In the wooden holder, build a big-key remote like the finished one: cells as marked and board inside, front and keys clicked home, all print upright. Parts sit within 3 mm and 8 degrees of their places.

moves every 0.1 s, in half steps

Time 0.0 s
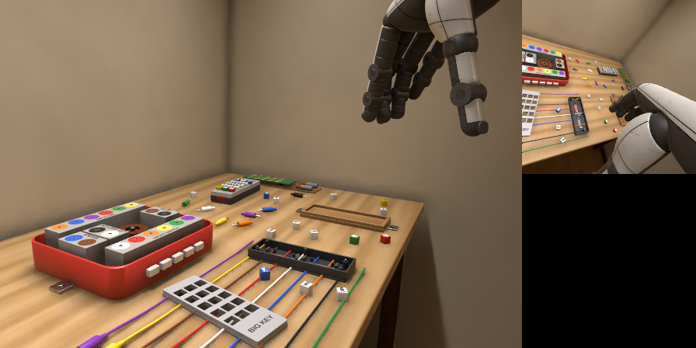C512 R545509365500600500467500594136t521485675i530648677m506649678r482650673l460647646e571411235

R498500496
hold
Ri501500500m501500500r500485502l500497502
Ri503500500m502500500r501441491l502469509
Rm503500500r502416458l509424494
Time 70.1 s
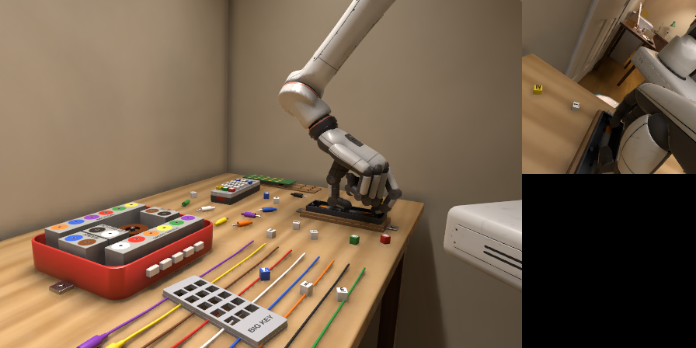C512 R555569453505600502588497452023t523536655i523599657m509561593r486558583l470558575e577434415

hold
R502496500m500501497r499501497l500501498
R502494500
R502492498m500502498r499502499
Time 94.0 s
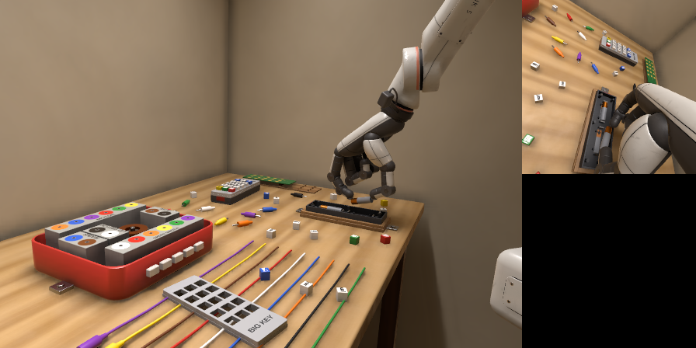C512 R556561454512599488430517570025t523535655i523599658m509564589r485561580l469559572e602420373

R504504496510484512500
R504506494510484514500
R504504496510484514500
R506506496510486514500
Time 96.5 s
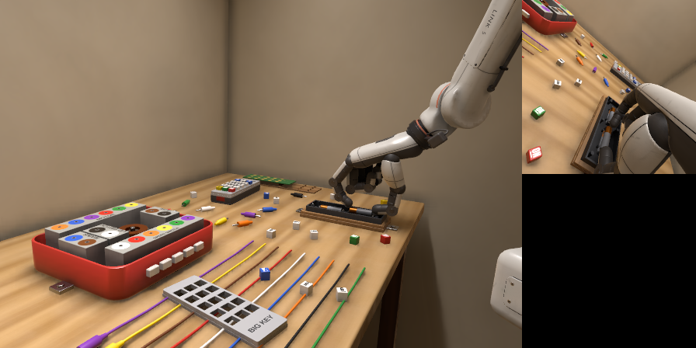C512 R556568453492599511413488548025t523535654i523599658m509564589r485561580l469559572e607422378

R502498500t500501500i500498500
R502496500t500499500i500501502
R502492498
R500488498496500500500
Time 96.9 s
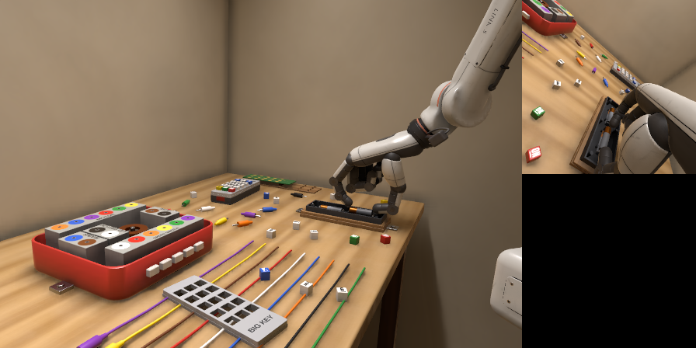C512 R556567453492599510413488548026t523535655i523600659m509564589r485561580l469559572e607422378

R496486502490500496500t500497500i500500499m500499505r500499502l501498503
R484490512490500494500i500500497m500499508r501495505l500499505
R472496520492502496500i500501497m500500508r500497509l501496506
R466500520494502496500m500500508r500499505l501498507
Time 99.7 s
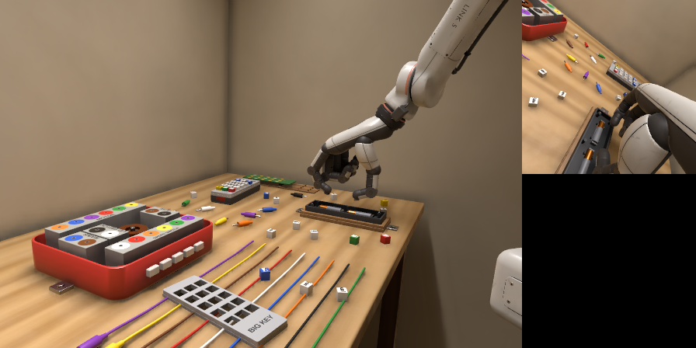C512 R546561463499600501413499549029t525531656i524602657m509562605r486557593l470555584e602425381

R488466524498500496500i500499499
R494478514
R498490506
hold
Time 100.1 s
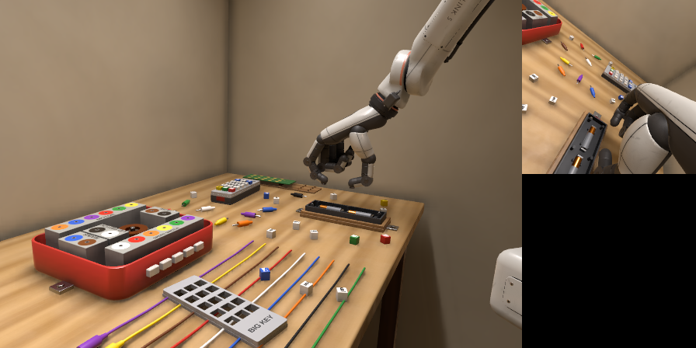C512 R544557466500600500413500549028t523532655i523601656m509562605r486557593l470555584e601425381

hold
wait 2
Rt501498504i499504506
Rt500487515i497518517
Rt502469521i497535520
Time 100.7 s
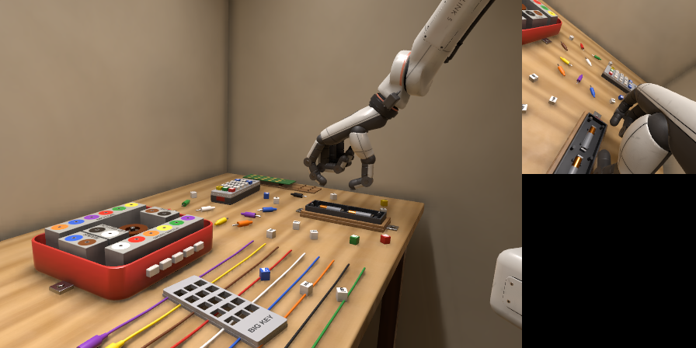C512 R544557466500600500413500549035t524528660i522608665m509562605r486557593l470555584e601425381

Rt500459516i500539512
Rt500467506i501523504
Rt497483499i501511499
Rt497494498
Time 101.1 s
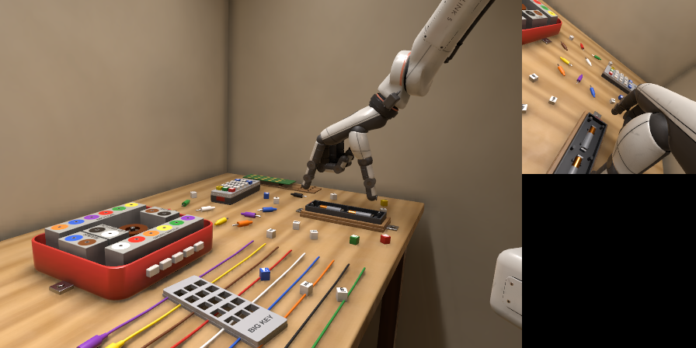C512 R544557466500600500413500549096t523486676i521646677m509562605r486557593l470555584e601425381

Rt498498499
hold
hold
R498494486496508496500t500508502i500497501
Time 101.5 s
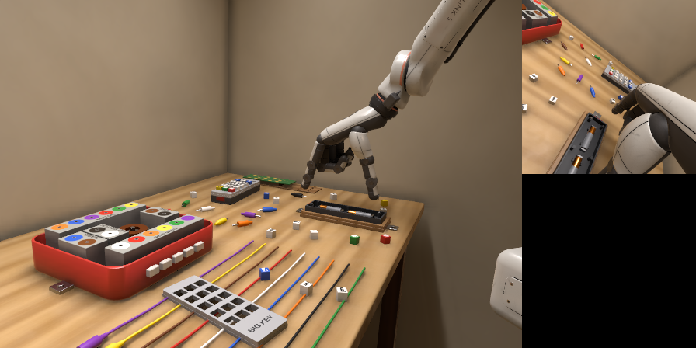C512 R544557466500600500413500549099t521484675i521648676m509562605r486557593l470555584e601425381

R492492478494518492500t500514502i500492502
R484492488494524492500t500517501i500488501
R480496504496526492500t500512500i500489501
R476496514496528494500t500510500i500489500
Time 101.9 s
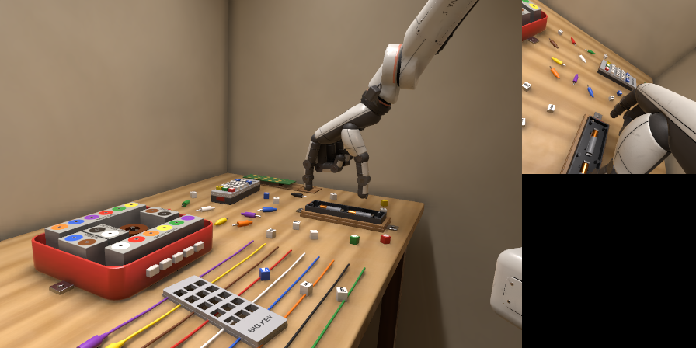C512 R542556464506600495423508563075t521502677i521635678m509562605r486557593l470555584e599423377

R476496514496526496500t500511500i500488500
R476494516498528496500t500514500i500489500
R474496520500528498500t500511500i500490500
R468496524500528500500t500510500i500489500
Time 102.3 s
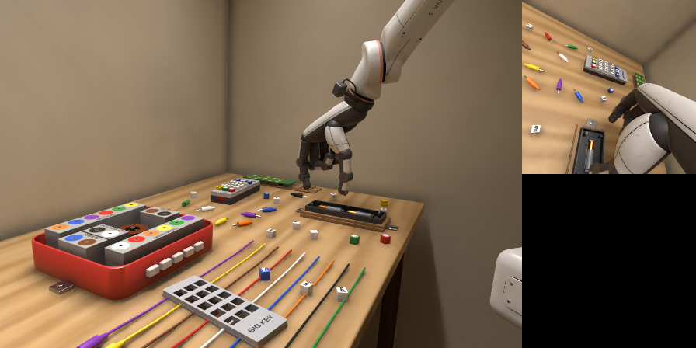C512 R536556468507599491438511577054t521516677i521622678m509562605r486557593l470555584e595425378

R468498526500530500500t500509500i500489500
R468498528502530500500t500501500i500495500
R470498528502530500500t501514498i501485498m500500498r500501498l500500499
R466498530502532500500t500501500i500496500m500500501r500500501l500500501
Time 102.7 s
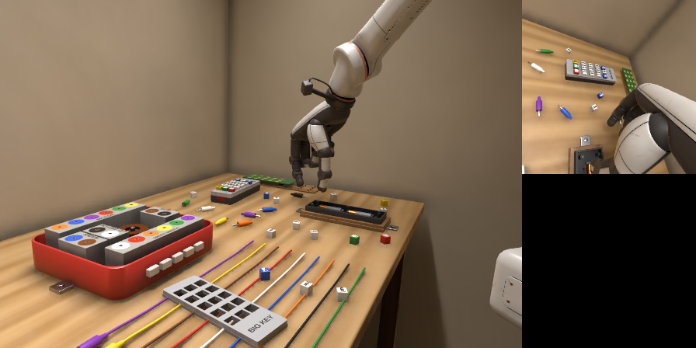C512 R529556474505599489457512589041t522523677i521610678m509562605r486557593l470555584e589429381

R462498532504536500500t500510499i501489499m500500499r500501500l500500499
R460498532506538500500t499496501i499504501m500500501r500500501l500500501
R458498534506538500500
R450498538508546500500
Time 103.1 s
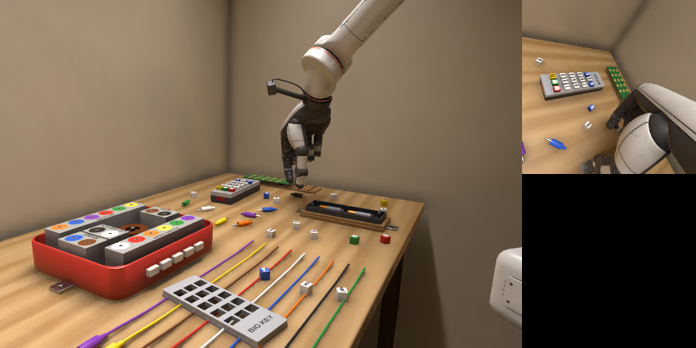C512 R519556481502600491483509598036t521527677i521607678m509562605r486557593l469555584e581435384

R436498544510560500500t500498500
R434498542512562498500
R442498536512556496500
R452500528510552496500
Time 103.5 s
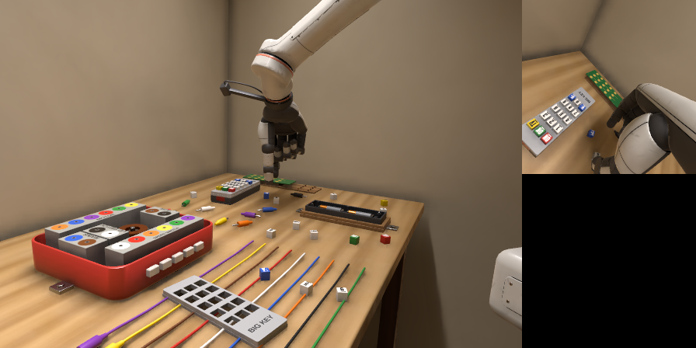C512 R506556491500600498526502597038t521525677i521608678m509562605r486557593l469555585e567450389

R462500518508542498500
R474502512506530498500
R486500506504518498500
hold
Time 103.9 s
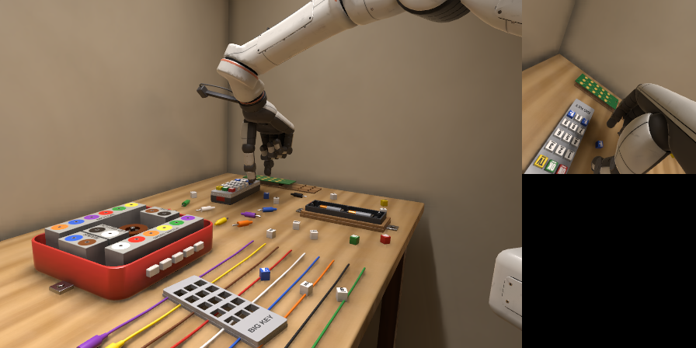C512 R499556495501600502548498588039t521525677i521608678m509562605r486557593l469555585e558465392

hold
R504498498500500500500
R502498498 B504498500
B514492500
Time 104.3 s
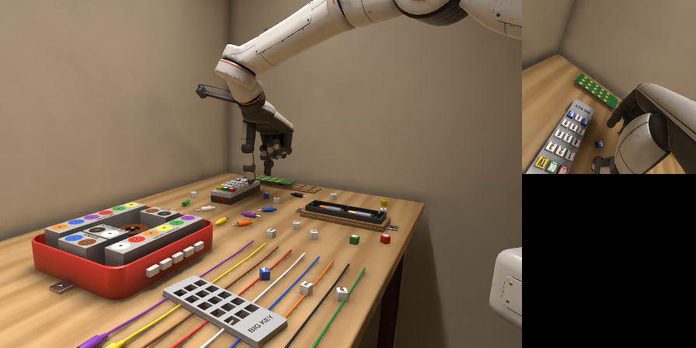C512 R499556495502600502549497587039t521525677i521608678m509562605r486557593l469555585e558466392

B528485500
B540479500
B547476500
B549474501
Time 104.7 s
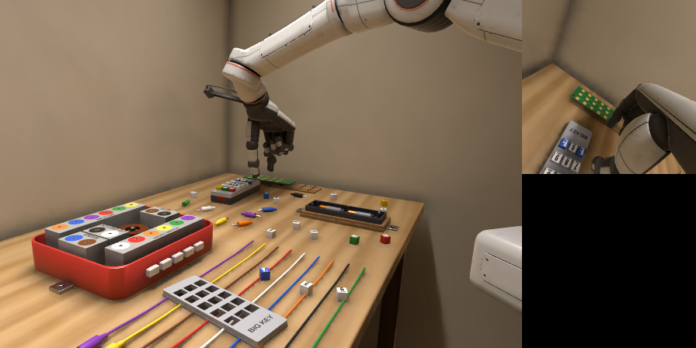C512 R502556513502600502549497587039t521525677i521608678m509562605r486557593l469555585e561466410

B547475501
B541478500
B531484500
B519490500
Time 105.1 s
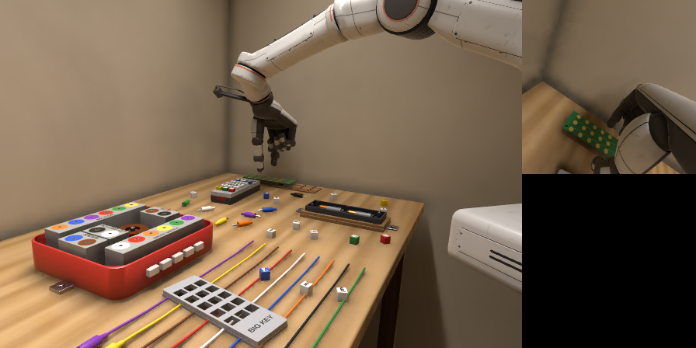C512 R505556533502600502549497587039t521525677i521608678m509562605r486557593l469555585e564466430

hold
hold
hold
hold
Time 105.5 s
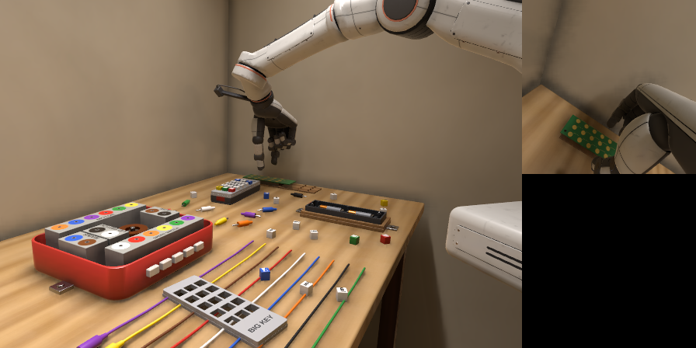C512 R505556534502600502549497587039t521525677i521608678m509562605r486557593l469555585e564465432

hold
hold
hold
R504506500
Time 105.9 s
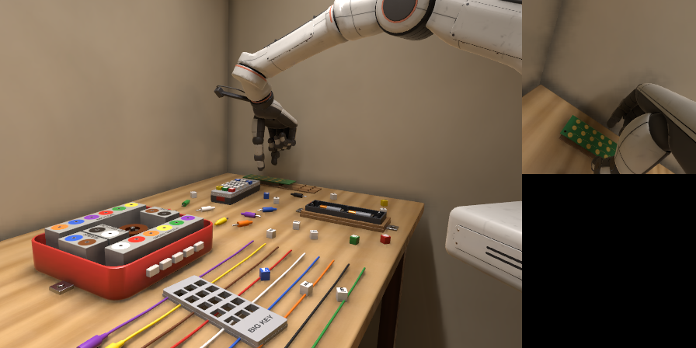C512 R505556535502600502549497587039t521525677i521608678m509562605r486557593l469555585e564466432

R506516504
R508526506
R506528508
R506522508
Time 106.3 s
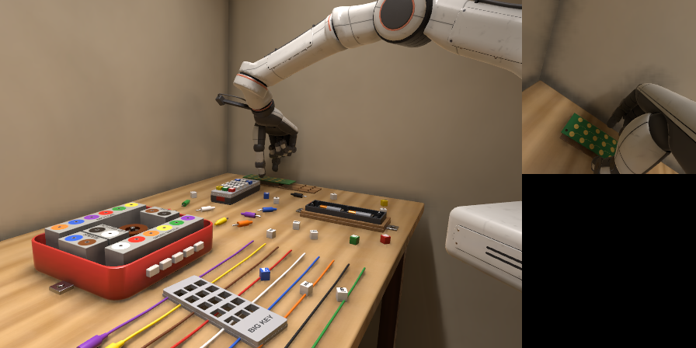C512 R506562536502600502549497587039t521525677i521608678m509562605r486557593l469555585e564469433

R506514504
R504506500
hold
R502498500
hold
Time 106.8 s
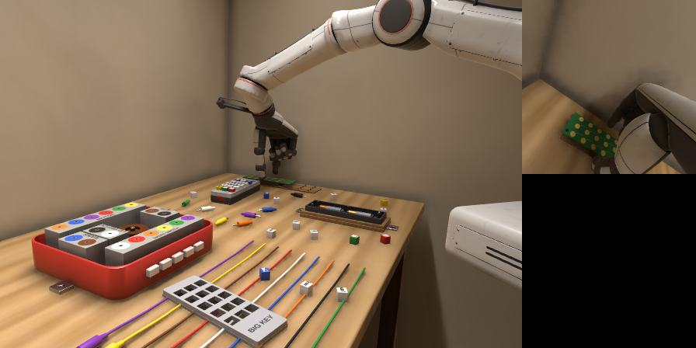C512 R506564537502600502549497587039t521525677i521608678m509562605r486557593l469555585e564470434

R504498500
R504496502
R504498504
R504506502
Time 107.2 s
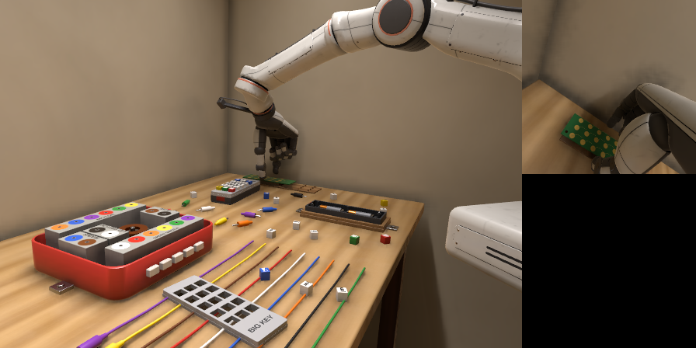C512 R507564538502600502549497587039t521525677i521608678m509562605r486557593l469555585e564471434

R504514500
R504516500
R502514500
R502510498
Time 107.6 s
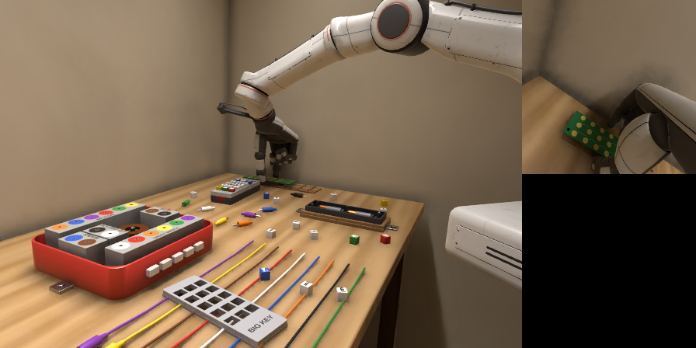C512 R507568538502600502549497587039t521525677i521608678m509562605r486557593l469555585e564472435

R502504498
hold
hold
Rt500506500i500494500
hold
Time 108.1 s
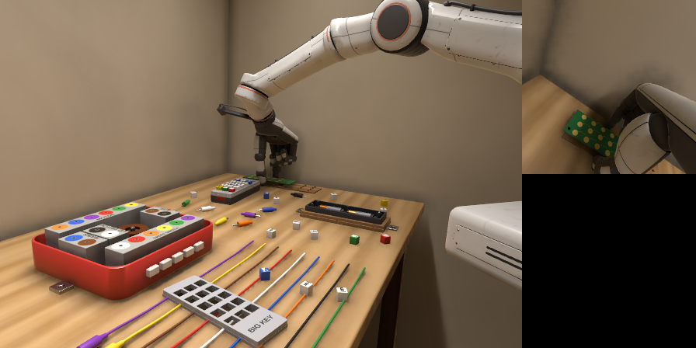C512 R507568538502600502549497587035t521527677i521605678m509562605r486557593l469555585e564473435

Rt500506500i500494500
Rt500505500i500494500
Rt500505500i500494500
Ri500493500
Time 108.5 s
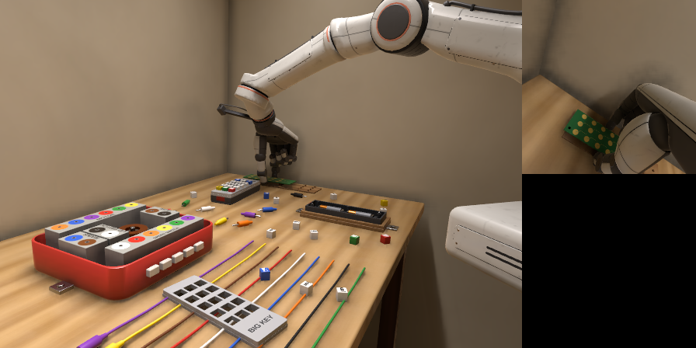C512 R507568538502600502549497587027t521532677i521600679m509562605r486557593l469555585e564473435

Rt501502499i501496499
Rt501506498i501493498m500500497r500500497l501501497
Rt501511498i501490497m500499495r500500496l501501496
Rr500500496
R502496498m500500495r500500496l501501496
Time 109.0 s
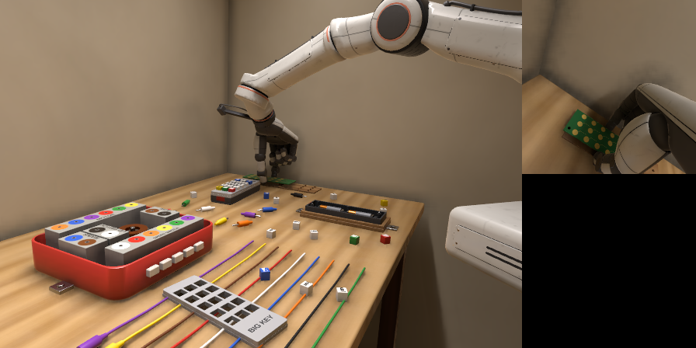C512 R507568538502600502549497587026t521532677i522599678m509561601r486557590l470556581e564473435

R502492498m500500495r500500496
R502486498r500500496l501501497
R504478498m500500496r500501496l500501497
R510470486m500500496r500501496l500501497
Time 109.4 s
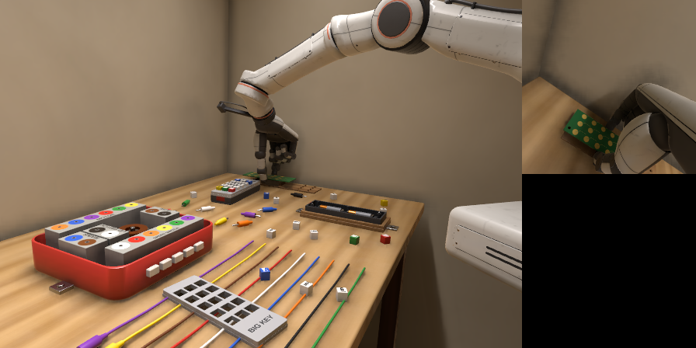C512 R507566538502600502549497587026t521533677i521599678m509561596r486557585l470558577e564471434

R518464468
R528466446m500501496r499501497l500501497
R538480426
R546492414
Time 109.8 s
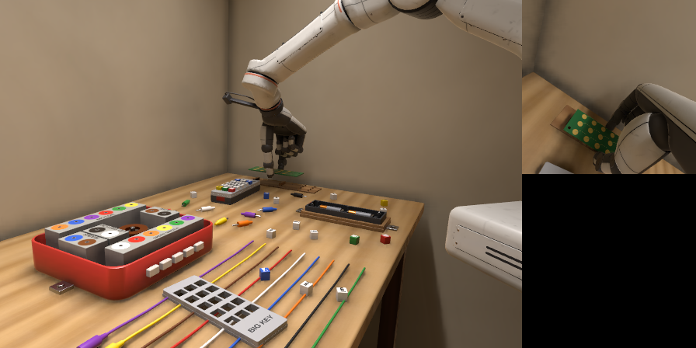C512 R512560527501600503549497587026t521533677i521599678m509562591r486558581l469559574e568454428

R550498404m500502498r500502498l500501499
R556498394
R558498388
R558498388
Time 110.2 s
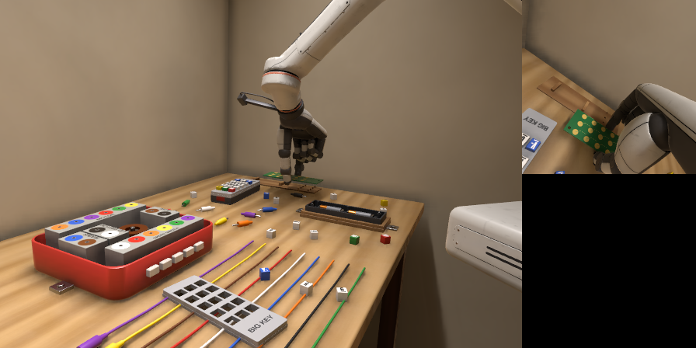C512 R524560504501600503549497587027t521533677i521599678m509564589r486560580l469560573e576436416

R558500388
R558500388
R558498386
R556498390
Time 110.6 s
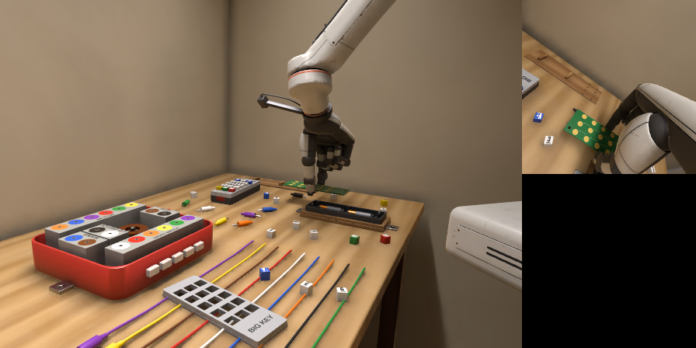C512 R536560480501600504549496587027t521533677i521599678m509564589r486560580l469560573e584424403

R554500394496502498500
R550500404
R538500428
R524498454
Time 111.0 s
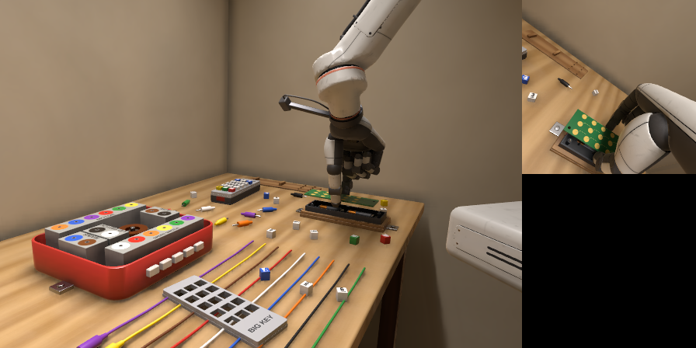C512 R547560460501600504549496587027t521533677i521599678m509564589r486560580l469560573e592418393

R510498480
hold
hold
hold
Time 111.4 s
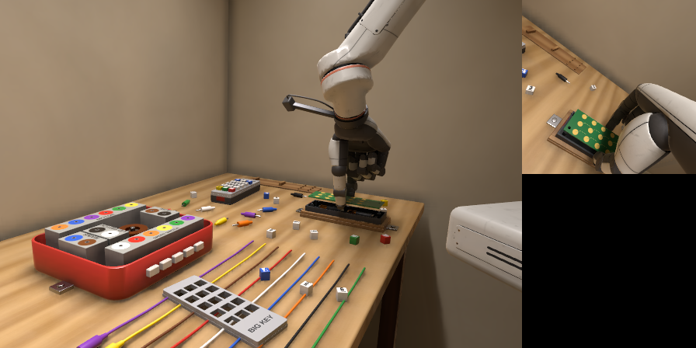C512 R548560457502600502549497587027t521533677i521599678m509564589r486560580l469560573e593417392

hold
hold
R504508502500500502500
R506516504
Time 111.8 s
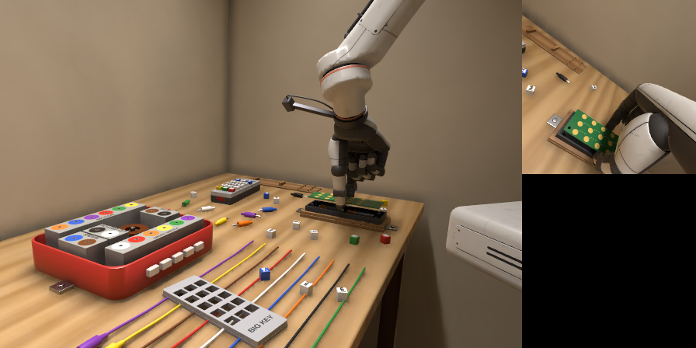C512 R548560457501600502549497587027t521533677i521599678m509564589r486560580l469560573e593417392

R506514502498498502500
R504508500
R502506500
R502504500
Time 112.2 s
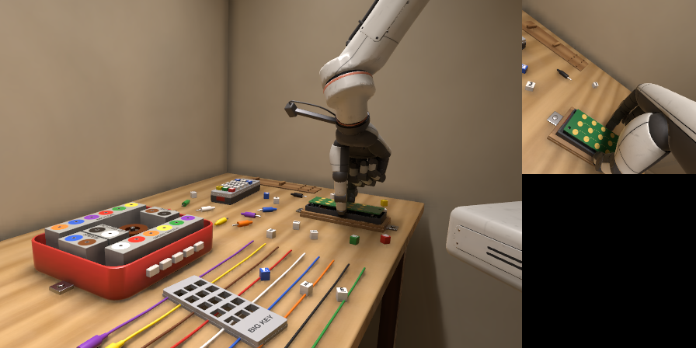C512 R548563457501600501549499587027t521533677i521599678m509564589r486560580l469560573e591418393

R502502500
R502504500
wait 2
Rt500507499i501493499
Rt500502500i500498500
Rt500499500i500501500
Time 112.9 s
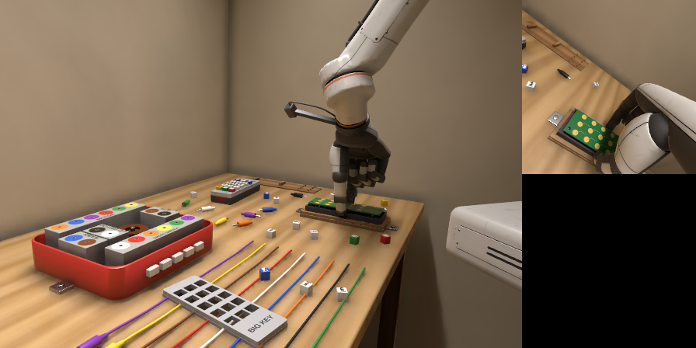C512 R548564458500600501549499587028t521532677i521599678m509564589r486560580l469560573e591418393

Rt500499500i500501500
Rt500498500i500502500
Rt500498500i500503500
Rt500495500i500505500m500499503r500499502l500499502
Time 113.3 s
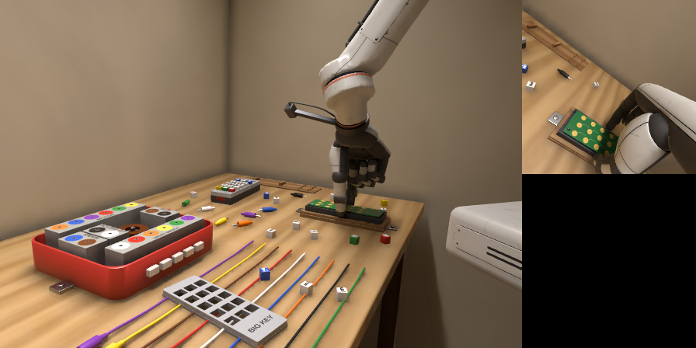C512 R548564458500600501549499587032t521530677i521602678m509564589r486560580l469560573e591418393

Rt501495500i501505500m500499508r500496504l499500504
Rm500499508r500498508l500498505
Rt501499500i500501500m500500509r500499506l502497508
Rt500501500m500500508r500500505l502496505
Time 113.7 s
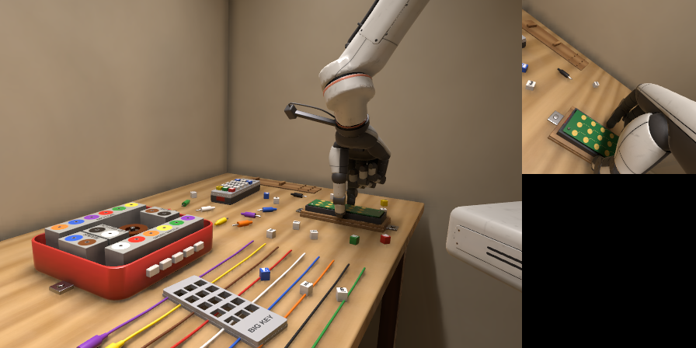C512 R548564458501600501549499587038t521525677i522607678m509563598r486557587l469558578e591418393

R502492498m500499507r500500503l501499503
R498484494r500500503l500500503
R490474482r500500503
R482468468m500500501r500500503
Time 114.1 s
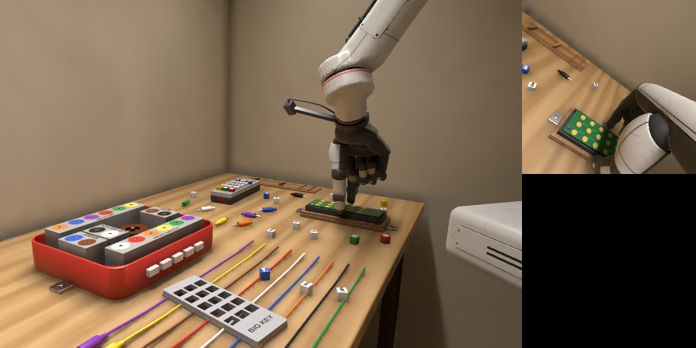C512 R547561456501600501549499587036t521526677i521606678m509562604r486557591l469556583e593417392

R482472468498500500500r500500503l501499501
R484482474
R492492486
hold
